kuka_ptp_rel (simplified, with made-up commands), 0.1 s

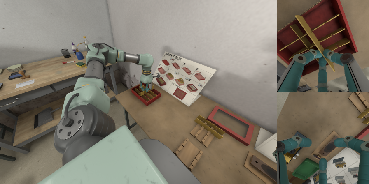R joints 92 43 -77 110 143 -129 105, 461 -202 1040, 0 0 -100, 98 17 0, 53, tips 0 -35 136, 30 18 136, -30 17 136. L joints 109 68 -124 95 123 -86 140, 461 458 919, 0 -4 -100, 2 -100 4, 2, tips 0 9 147, 6 -5 147, -7 -5 147. Torso joints 370. Base. Head 52 43. Camera 77 66 1410, 45 57 -69, 79 -62 0

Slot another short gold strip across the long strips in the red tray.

R: GRIP(53.4)
L: PTP_REL {A1 -0.37, A2 0.00, A3 0.00, A4 -0.02, A5 -0.31, A6 0.43, A7 -0.15}
L: GRIP(0.4)
